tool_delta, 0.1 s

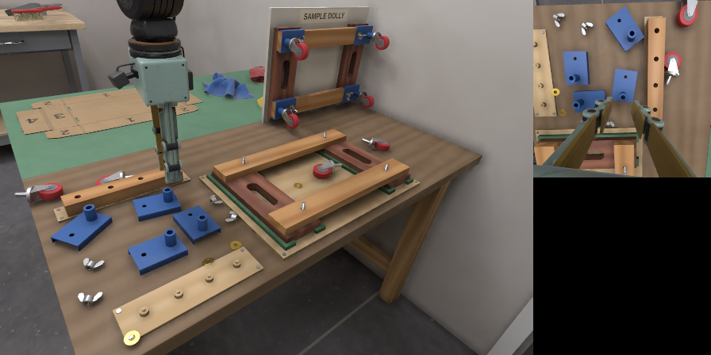R -188 389 627, 1 100 1, -48 0 88, 45. Base. Camera 1297, 4 54 84, 100 -7 0

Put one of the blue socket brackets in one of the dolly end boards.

R507499499500502501500 B500500500
